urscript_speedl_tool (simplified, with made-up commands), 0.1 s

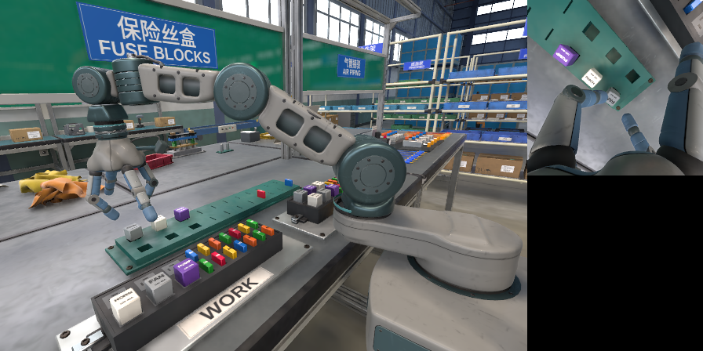R -316 222 529, 1 100 0, -67 1 -74, 41, tips 0 -30 157, 124 0 138, 0 30 158, -124 0 138. Base. Camera 326, -1 29 96, 100 4 0

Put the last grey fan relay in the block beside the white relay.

speedl(in_tool([-0.017, -0.001, 0.091, 0.00, 0.00, 0.00]), a=5)
rq_move(189)
set_thumb([0.000, 0.000, 0.000])
set_index([0.000, 0.000, 0.000])
set_middle([0.000, 0.000, 0.000])
set_ring([0.000, 0.000, 0.000])
set_base([0.000, 0.000, 0.00])
